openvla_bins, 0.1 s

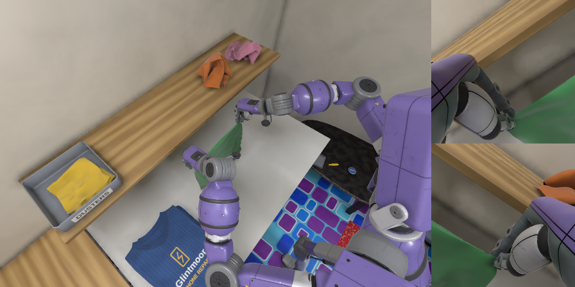R 100 -99 960, -20 47 86, -77 -62 16, 0, tips 14 42 124, 22 51 126, 5 50 126, -13 47 121. L -73 71 848, -11 39 91, 71 67 -20, 0, tips 15 -36 124, 21 -48 125, 4 -44 123, -13 -47 122. Base. Camera 1826, 0 -56 -83

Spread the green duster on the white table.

126 130 133 134 123 131 0 128 128 128 128 128 128 128 128 128 128 128 128 126 129 133 133 125 130 0 128 128 128 128 128 128 128 128 128 128 128 128 128 128 128
